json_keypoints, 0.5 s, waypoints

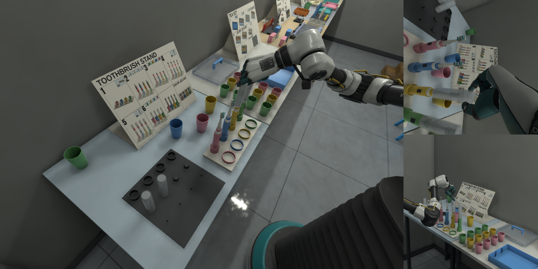R 503 -470 255, 27 -50 -82, 88 47 1, 14, tips 15 27 124, 15 67 125, 6 45 63, -10 42 56, -22 42 51. Base. Camera 656 128 643, -2 -65 -76, -100 -6 8
{"arm": {"points": [470.2, -410.3, 353.1, 488.3, -478.2, 254.3, 518.0, -462.5, 254.7], "thumb": [14.8, 27.4, 124.4], "index": [14.8, 67.1, 124.9], "middle": [6.3, 44.9, 63.1], "ring": [-10.5, 42.2, 56.2], "little": [-21.9, 41.9, 50.7]}, "base": [0.0, 0.0, 0.000]}

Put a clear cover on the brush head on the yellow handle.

{"arm": {"points": [470.0, -410.3, 340.9, 493.9, -475.1, 242.2, 511.7, -465.7, 242.4], "thumb": [15.7, 38.2, 121.9], "index": [16.2, 57.3, 122.6], "ring": [-10.5, 42.0, 56.7], "little": [-21.2, 41.0, 51.1]}}
